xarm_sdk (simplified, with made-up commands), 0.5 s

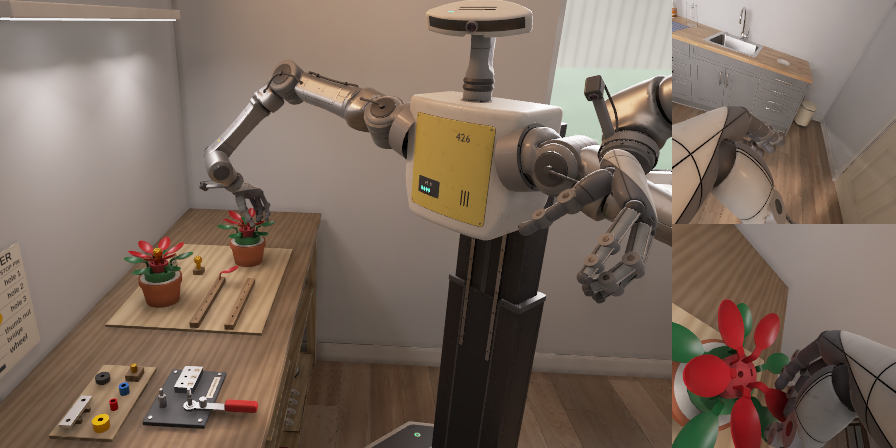R 235 -688 169, -15 33 -93, -87 -48 -3, 23, tips 14 23 135, 24 78 136, 6 48 125, -11 71 132. L 457 450 548, 68 -37 -63, -37 -92 13, 104, tips 9 10 133, 25 -112 135, 6 -113 135, -11 -113 131. Base. Camera 986 729 785, -56 -74 -37, -80 60 2
right.set_servo_cartesian([235.3, -687.9, 168.9, -178.1, 21.1, -60.3])
right.set_gripper_position(191)
right.move_thumb(14.1, 23.4, 134.5)
right.move_index(24.4, 77.9, 135.8)
right.move_middle(5.8, 48.0, 125.3)
right.move_ring(-11.2, 71.3, 132.2)
left.set_servo_cartesian([456.7, 450.2, 547.6, 168.3, -49.7, -13.2])
left.set_gripper_position(850)
left.move_thumb(8.8, 9.9, 133.1)
left.move_index(24.9, -112.5, 134.8)
left.move_middle(6.5, -112.5, 135.3)
left.move_ring(-11.4, -113.3, 131.3)
base.move(0.0, 0.0, 0.0)

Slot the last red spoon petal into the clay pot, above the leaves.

right.set_servo_cartesian([236.4, -687.3, 188.8, -178.2, 21.2, -59.9])
right.set_gripper_position(183)
right.move_thumb(14.1, 24.4, 134.5)
right.move_index(24.4, 77.7, 135.8)
right.move_ring(-10.9, 71.0, 131.5)
left.set_servo_cartesian([456.6, 450.1, 547.6, 168.3, -49.8, -13.2])
base.move(-0.1, 0.1, 0.0)
